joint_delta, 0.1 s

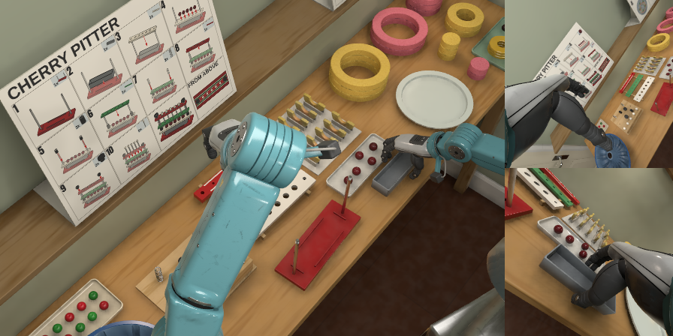R joints 45 34 -55 64 51 -35 4, 590 -257 29, 8 3 -100, 94 33 9, 63, tips 15 8 124, 24 86 126, 6 86 125. L joints 125 54 -61 98 91 -115 44, 389 299 617, 0 0 -100, -100 0 0, 96, tips 15 12 123, 21 -106 124, 4 -106 125. Torso joints 439. Base. Camera -82 532 1383, 51 -28 -82, -48 -88 0

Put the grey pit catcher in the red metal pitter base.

R499498500495500504498501t500500500i500500500m500499500
